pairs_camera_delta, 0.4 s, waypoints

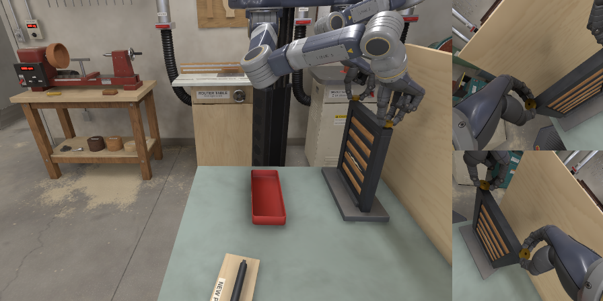R 410 -77 684, 3 89 46, 90 -23 38, 19, tips 15 29 124, 24 62 126, 7 64 126, -10 43 55, -22 42 51. L 426 -180 879, 3 88 47, -99 -3 13, 19, tips 15 -27 124, 24 -60 125, 6 -63 125, -10 -42 57, -22 -41 52. Base. Camera 578, -3 -88 -47

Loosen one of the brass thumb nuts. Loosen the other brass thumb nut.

R: position x=+0 y=+0 z=+1 rotation rx=-0.5 ry=-19.7 rz=-10.7 grip=-15 thumb thumb_x=+0 thumb_y=+19 thumb_z=-6 index index_x=-2 index_y=-11 index_z=-4 middle middle_x=+0 middle_y=-11 middle_z=-4 ring ring_x=+0 ring_y=+0 ring_z=+0 little little_x=+1 little_y=+0 little_z=+0 | L: position x=+1 y=-1 z=+1 rotation rx=-0.6 ry=-19.5 rz=-10.2 grip=-15 thumb thumb_x=+0 thumb_y=-14 thumb_z=-4 index index_x=-1 index_y=+6 index_z=-3 middle middle_x=+0 middle_y=+7 middle_z=-3 ring ring_x=+0 ring_y=-1 ring_z=-1 little little_x=+1 little_y=+0 little_z=+0 | base forward=+0 left=+0 turn_left=+0.0
